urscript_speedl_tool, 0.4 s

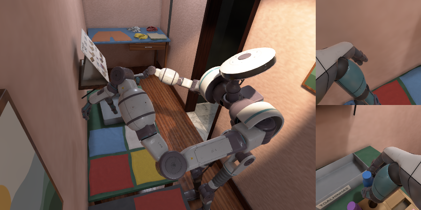R -177 985 1480, -32 74 -59, -88 0 48, 24, tips 22 34 153, 30 77 154, 6 80 154. L -246 664 745, 0 100 1, 96 0 28, 119, tips 22 14 152, 30 -130 154, 6 -130 154. Base. Camera 1110, 4 62 78, 100 -7 0

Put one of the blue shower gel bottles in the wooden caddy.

speedl(in_tool([-0.037, -0.041, 0.028, 0.00, 0.00, 0.00]), a=5) # right
rq_move(235) # right
set_thumb([0.000, 0.000, 0.000]) # right
set_index([0.000, 0.000, 0.000]) # right
set_middle([0.000, 0.000, 0.000]) # right
speedl(in_tool([0.000, 0.000, 0.000, 0.00, 0.00, 0.00]), a=5) # left
rq_move(0) # left
set_thumb([0.000, 0.000, 0.000]) # left
set_index([0.000, 0.000, 0.000]) # left
set_middle([0.000, 0.000, 0.000]) # left
set_base([0.000, 0.000, 0.000])
